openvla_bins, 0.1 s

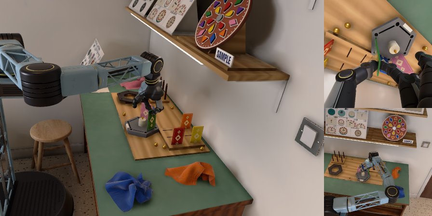R -47 13 1312, 0 74 67, -75 -45 49, 0, tips 0 -11 174, 30 94 176, 0 9 177, -30 95 176. Base. Camera 748, 12 -89 -45

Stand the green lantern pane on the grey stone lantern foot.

128 129 129 128 128 128 0 128 128 128 128 128 128 128 128 128 128 128 128 128 128 128
